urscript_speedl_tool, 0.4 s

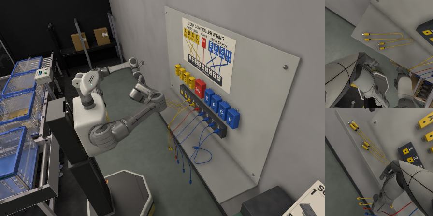R -176 1014 1288, 18 95 -25, 79 2 61, 32, tips 14 18 123, 16 84 125, 7 47 80, -11 43 71. L -250 866 1448, 11 38 -92, -24 -89 -40, 104, tips 9 10 133, 25 -112 135, 6 -113 135, -11 -113 131. Base. Camera 1856, -6 60 80, 100 10 0

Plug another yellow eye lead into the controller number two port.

speedl(in_tool([0.053, 0.117, -0.065, 0.01, 0.65, -0.15]), a=5) # right
rq_move(178) # right
set_thumb([0.000, 0.000, 0.000]) # right
set_index([0.000, 0.000, 0.000]) # right
set_middle([0.000, 0.000, 0.000]) # right
set_ring([0.000, 0.000, 0.000]) # right
speedl(in_tool([0.000, 0.000, 0.000, 0.00, 0.00, 0.00]), a=5) # left
rq_move(0) # left
set_thumb([0.000, 0.000, 0.000]) # left
set_index([0.000, 0.000, 0.000]) # left
set_middle([0.000, 0.000, 0.000]) # left
set_ring([0.000, 0.000, 0.000]) # left
set_base([0.000, 0.000, 0.000])
